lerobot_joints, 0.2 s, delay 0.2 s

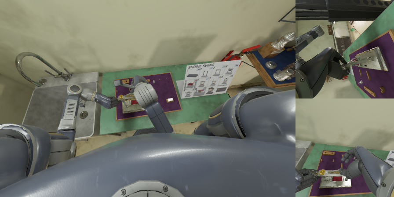R joints 60 -23 -101 122 -39 -81 51, 370 34 330, 15 40 -90, 94 -34 1, 24, tips 15 27 124, 24 66 125, 6 67 126, -10 41 66, -21 38 59. L joints 81 30 -84 83 87 -100 -163, 363 158 202, 39 -66 -64, 87 50 1, 7, tips 15 -30 124, 15 -61 126, 7 -44 69, -10 -41 62, -22 -40 56. Torso joints 808. Base. Head -9 67. Camera 89 -7 824, 38 -6 -92, -15 -99 0
{"right_j1.pos": 60.4, "right_j2.pos": -23.4, "right_j3.pos": -101.0, "right_j4.pos": 122.0, "right_j5.pos": -38.8, "right_j6.pos": -80.6, "right_j7.pos": 51.1, "right_grip.pos": 25, "right_thumb_x.pos": 15.2, "right_thumb_y.pos": 27.0, "right_thumb_z.pos": 124.1, "right_index_x.pos": 23.7, "right_index_y.pos": 66.0, "right_index_z.pos": 125.0, "right_middle_x.pos": 6.0, "right_middle_y.pos": 66.5, "right_middle_z.pos": 125.6, "right_ring_x.pos": -9.8, "right_ring_y.pos": 40.7, "right_ring_z.pos": 66.3, "right_little_x.pos": -21.2, "right_little_y.pos": 38.5, "right_little_z.pos": 59.4, "left_j1.pos": 80.8, "left_j2.pos": 29.5, "left_j3.pos": -84.4, "left_j4.pos": 83.4, "left_j5.pos": 87.2, "left_j6.pos": -99.6, "left_j7.pos": -163.4, "left_grip.pos": 7, "left_thumb_x.pos": 15.0, "left_thumb_y.pos": -30.5, "left_thumb_z.pos": 124.3, "left_index_x.pos": 15.3, "left_index_y.pos": -61.0, "left_index_z.pos": 126.2, "left_middle_x.pos": 6.6, "left_middle_y.pos": -43.6, "left_middle_z.pos": 69.2, "left_ring_x.pos": -10.1, "left_ring_y.pos": -40.8, "left_ring_z.pos": 61.5, "left_little_x.pos": -21.7, "left_little_y.pos": -39.6, "left_little_z.pos": 55.7, "t1.pos": 807.7, "forward.pos": 0.0, "left.pos": 0.0, "turn_left.pos": 0.0, "pan.pos": -8.8, "tilt.pos": 67.3}

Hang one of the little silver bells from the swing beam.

{"right_j1.pos": 60.4, "right_j2.pos": -23.4, "right_j3.pos": -101.1, "right_j4.pos": 122.0, "right_j5.pos": -38.8, "right_j6.pos": -80.6, "right_j7.pos": 51.0, "right_grip.pos": 25, "right_thumb_x.pos": 15.3, "right_thumb_y.pos": 27.1, "right_thumb_z.pos": 124.2, "right_index_x.pos": 23.5, "right_index_y.pos": 66.6, "right_index_z.pos": 125.5, "right_middle_x.pos": 6.0, "right_middle_y.pos": 66.6, "right_middle_z.pos": 125.6, "right_ring_x.pos": -9.8, "right_ring_y.pos": 40.7, "right_ring_z.pos": 66.4, "right_little_x.pos": -20.4, "right_little_y.pos": 38.6, "right_little_z.pos": 58.7, "left_j1.pos": 80.8, "left_j2.pos": 29.5, "left_j3.pos": -84.4, "left_j4.pos": 83.3, "left_j5.pos": 87.2, "left_j6.pos": -99.6, "left_j7.pos": -163.4, "left_grip.pos": 7, "left_thumb_x.pos": 14.9, "left_thumb_y.pos": -29.3, "left_thumb_z.pos": 124.3, "left_index_x.pos": 15.3, "left_index_y.pos": -61.9, "left_index_z.pos": 126.1, "left_middle_x.pos": 6.6, "left_middle_y.pos": -43.6, "left_middle_z.pos": 68.6, "left_ring_x.pos": -10.2, "left_ring_y.pos": -40.8, "left_ring_z.pos": 61.7, "left_little_x.pos": -21.5, "left_little_y.pos": -39.6, "left_little_z.pos": 56.0, "t1.pos": 807.6, "forward.pos": 0.2, "left.pos": 0.0, "turn_left.pos": 0.0, "pan.pos": -8.8, "tilt.pos": 67.2}
